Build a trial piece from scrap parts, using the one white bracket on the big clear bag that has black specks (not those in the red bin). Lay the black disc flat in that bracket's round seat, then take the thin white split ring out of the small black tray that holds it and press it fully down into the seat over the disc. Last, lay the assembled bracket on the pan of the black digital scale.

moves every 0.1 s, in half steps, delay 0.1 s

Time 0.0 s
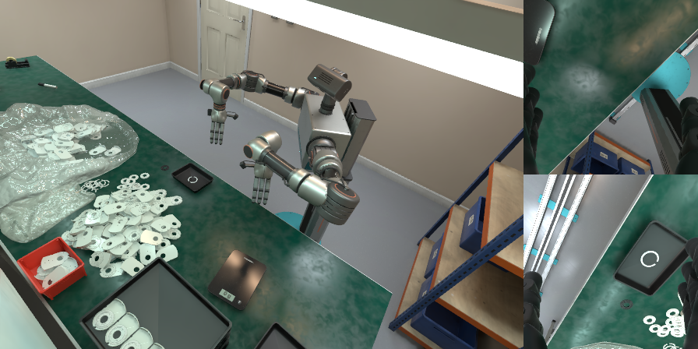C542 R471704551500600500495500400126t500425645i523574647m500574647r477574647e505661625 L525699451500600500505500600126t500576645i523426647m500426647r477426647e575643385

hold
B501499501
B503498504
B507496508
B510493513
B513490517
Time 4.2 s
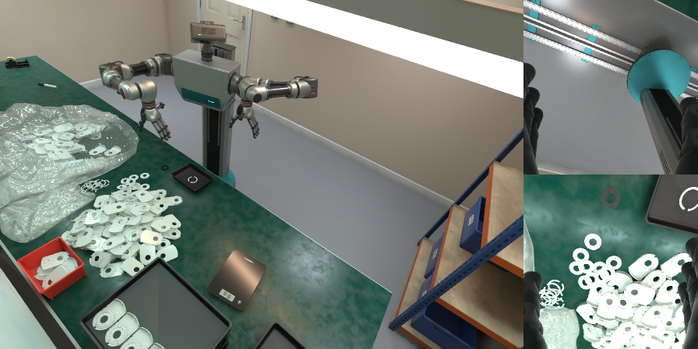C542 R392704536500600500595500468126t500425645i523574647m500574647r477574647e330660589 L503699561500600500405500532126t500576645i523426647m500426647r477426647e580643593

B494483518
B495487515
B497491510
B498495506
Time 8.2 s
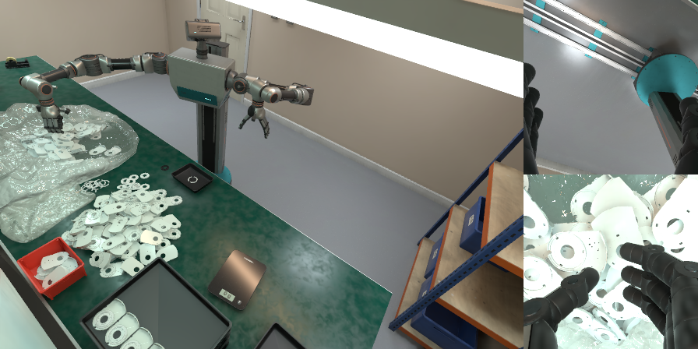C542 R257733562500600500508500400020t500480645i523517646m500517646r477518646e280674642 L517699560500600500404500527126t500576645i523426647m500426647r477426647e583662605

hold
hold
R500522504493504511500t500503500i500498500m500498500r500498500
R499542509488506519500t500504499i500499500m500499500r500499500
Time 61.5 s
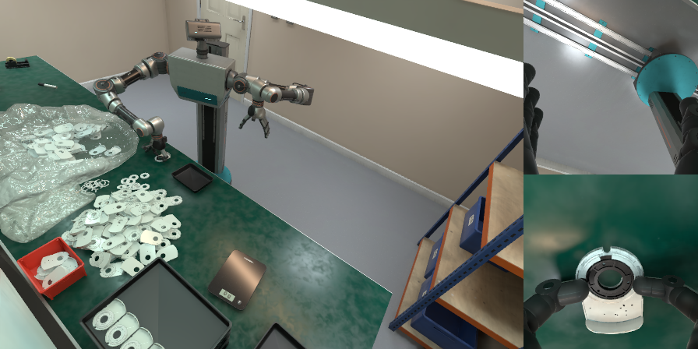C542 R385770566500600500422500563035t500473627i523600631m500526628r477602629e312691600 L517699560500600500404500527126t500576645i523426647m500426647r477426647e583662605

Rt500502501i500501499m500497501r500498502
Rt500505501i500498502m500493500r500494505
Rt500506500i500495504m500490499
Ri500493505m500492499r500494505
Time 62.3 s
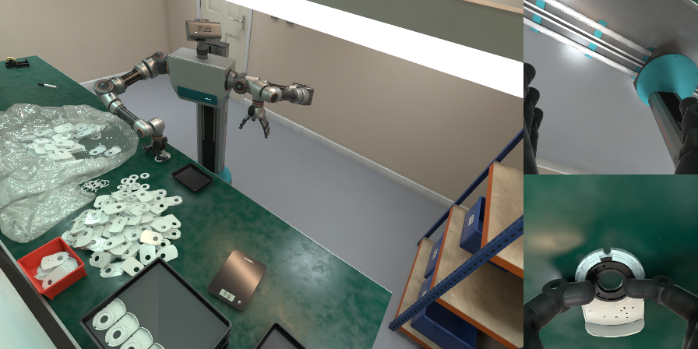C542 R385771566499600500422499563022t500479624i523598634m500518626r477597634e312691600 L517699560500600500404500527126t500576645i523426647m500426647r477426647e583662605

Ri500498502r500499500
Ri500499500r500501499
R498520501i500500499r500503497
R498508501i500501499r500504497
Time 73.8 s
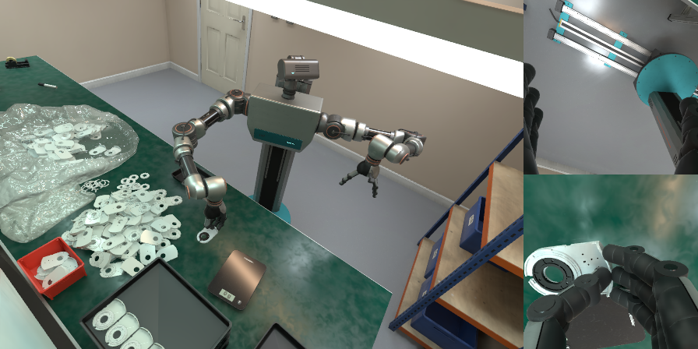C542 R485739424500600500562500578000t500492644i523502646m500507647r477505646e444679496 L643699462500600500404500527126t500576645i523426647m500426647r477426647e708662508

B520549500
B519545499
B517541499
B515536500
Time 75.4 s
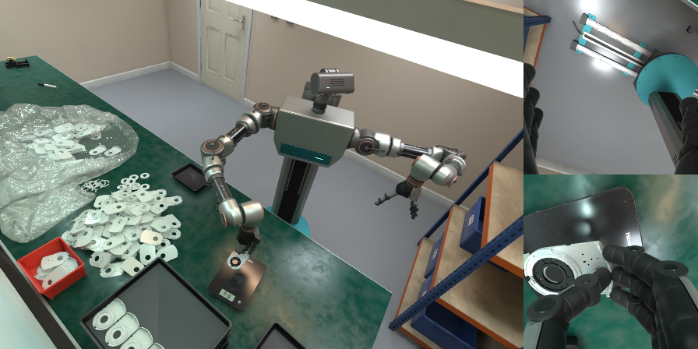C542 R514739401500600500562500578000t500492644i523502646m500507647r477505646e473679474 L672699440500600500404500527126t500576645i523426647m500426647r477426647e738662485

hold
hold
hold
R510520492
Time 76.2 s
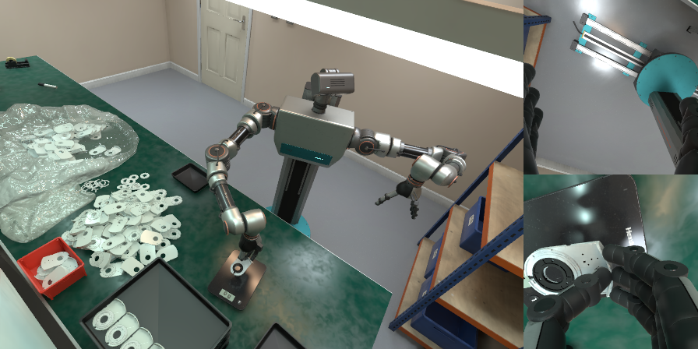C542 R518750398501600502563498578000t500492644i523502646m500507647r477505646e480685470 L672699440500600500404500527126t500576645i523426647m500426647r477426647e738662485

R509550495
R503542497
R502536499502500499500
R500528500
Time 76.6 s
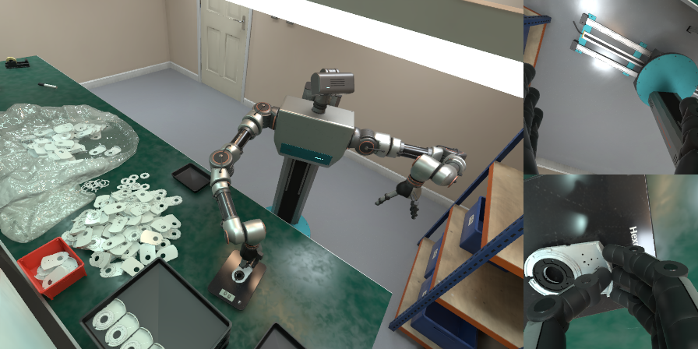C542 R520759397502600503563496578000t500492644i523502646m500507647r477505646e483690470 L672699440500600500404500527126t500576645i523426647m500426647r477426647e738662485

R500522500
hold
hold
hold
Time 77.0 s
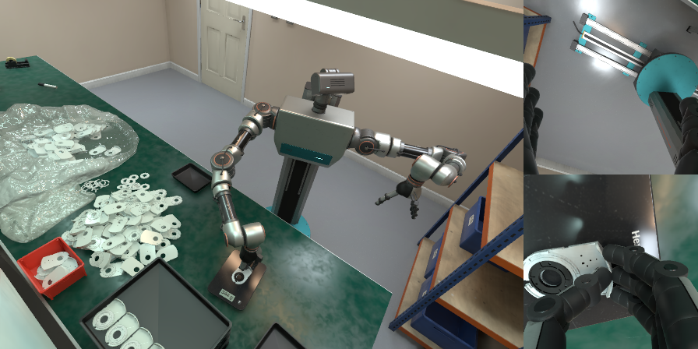C542 R520761397502600503562496578000t500492644i523502646m500507647r477505646e484691470 L672699440500600500404500527126t500576645i523426647m500426647r477426647e738662485

Rt500508497i500498499m500492497r500497499
R500500500t500503499i500499500m500497499r500499500
R498498501t500499500i500501500m500501500r500501500
Rt500499500i500501500m500501500r500501500
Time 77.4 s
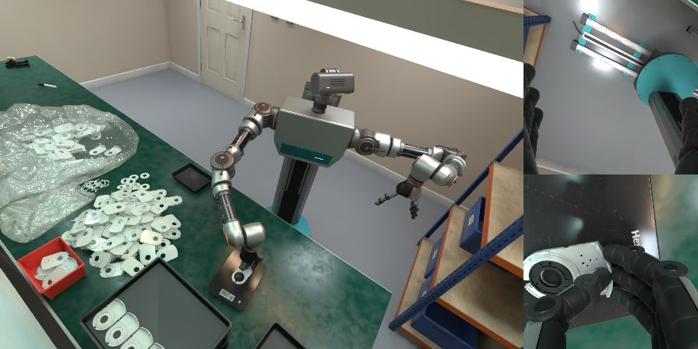C542 R520761397502600503563496578000t500491645i523503646m500508647r477506646e483691470 L672699440500600500404500527126t500576645i523426647m500426647r477426647e738662485

R499498498t500498500i500502500m500502500r500502500
R500494500t500498500i500503500m500502500r500503500
R500486500t500494500i500508500m500505500r500507500
R500478500t500488500i500514500m500510499r500512500
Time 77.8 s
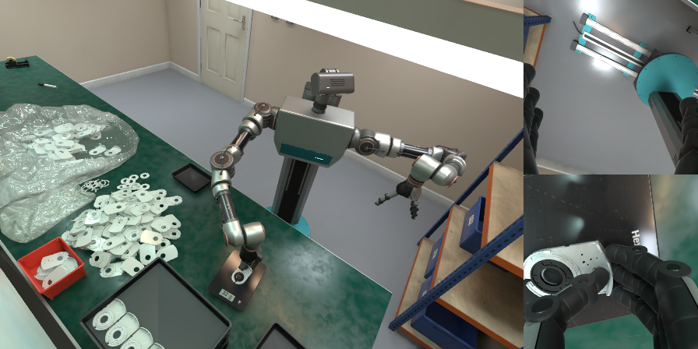C542 R519760397502600503563496578005t500489645i523506646m500511647r477509646e483690470 L672699440500600500404500527126t500576645i523426647m500426647r477426647e738662485

R500464504t500484500i500519501m500515500r500516500
R498452511t500482500i500520501m500517500r500518500
R495442526t500487500
R491436538
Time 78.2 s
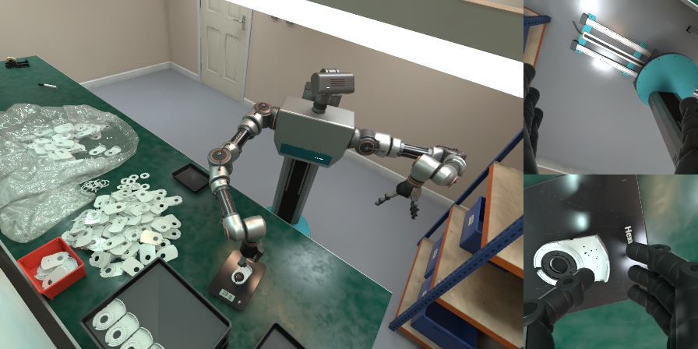C542 R519750400502600503563496578039t500471645i523527647m500528647r477527646e478685471 L672699440500600500404500527126t500576645i523426647m500426647r477426647e738662485

R489436545
R490440547
R491444544
R491452540
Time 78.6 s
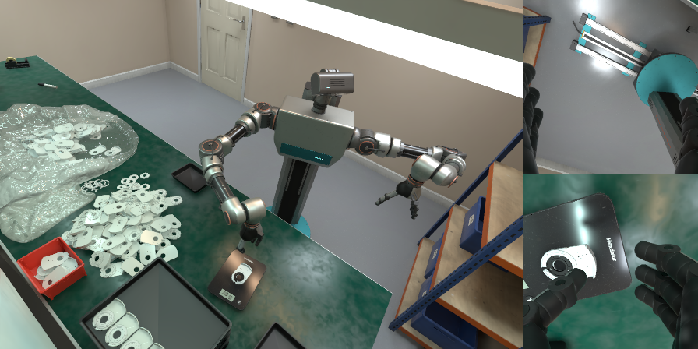C542 R517737410502600502563497578045t500468645i523530647m500531647r477530646e469679477 L672699440500600500404500527126t500576645i523426647m500426647r477426647e738663485

R494472524
hold
R500500500
hold
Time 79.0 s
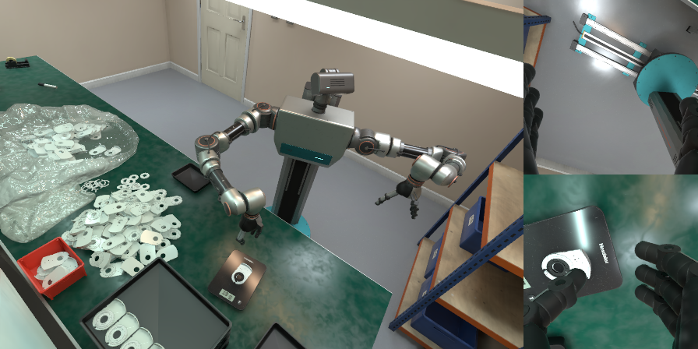C542 R516733413502600503563496578045t500468645i523530647m500531647r477530646e466678478 L672699440500600500404500527126t500576645i523426647m500426647r477426647e738662485

hold
hold
hold
hold
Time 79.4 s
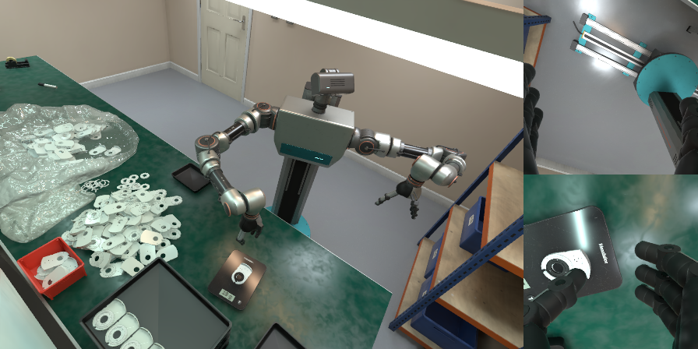C542 R516733413502600503563496578045t500468645i523530647m500531647r477530646e466678478 L672699440500600500404500527126t500576645i523426647m500426647r477426647e738662485

hold
hold
hold
hold
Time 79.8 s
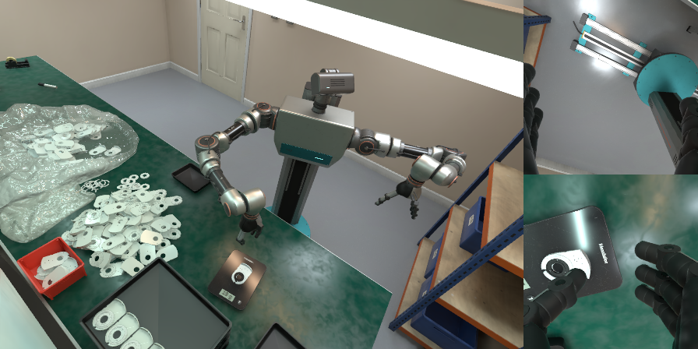C542 R516733413502600503563496578045t500468645i523530647m500531647r477530646e466678478 L672699440500600500404500527126t500576645i523426647m500426647r477426647e738662485

done
